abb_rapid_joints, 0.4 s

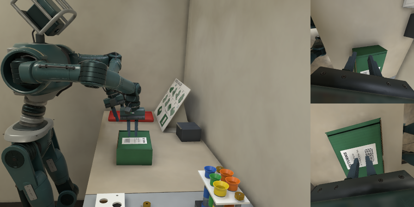R joints 96 28 -111 98 -89 70 -24, 461 -105 963, 3 0 -100, -100 -4 -3, 20. L joints 91 31 -105 123 -117 74 -3, 397 61 983, 32 -9 -94, 92 -18 34, 35. Torso joints 473. Base. Camera 490 -1264 1403, 6 97 -24, 100 -5 5
T_ROB_R: MoveAbsJ [95.6,28.5,-111.4,97.8,-89.2,70.3,-23.9], vmax, fine, tool0;
T_ROB_R: g_MoveTo 20.1;
T_ROB_L: MoveAbsJ [91.2,30.8,-105.5,123.4,-117.4,73.9,-3.1], vmax, fine, tool0;
T_ROB_L: g_MoveTo 34.7;
Set_torso [473.4];
Set_base [0.0,0.0,0.0];

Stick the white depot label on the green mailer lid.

T_ROB_R: MoveAbsJ [94.4,28.5,-114.2,100.1,-91.5,67.3,-21.0], vmax, fine, tool0;
T_ROB_L: MoveAbsJ [93.3,39.0,-105.4,121.7,-106.6,70.2,-22.1], vmax, fine, tool0;
Set_torso [472.6];
